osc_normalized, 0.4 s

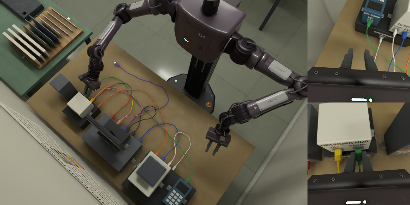R 632 -377 110, 63 -1 -78, -1 -100 0, 15. L 469 392 223, 63 16 -76, 25 -97 0, 27. Base. Camera 807 321 1475, -27 -24 -93, -64 77 -1

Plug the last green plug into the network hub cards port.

[0.057, 0.001, 0.001, 0.000, 0.000, 0.000, 1.00, 0.000, 0.000, 0.000, 0.000, 0.000, 0.000, 0.51, 0.000, 0.000, 0.000]
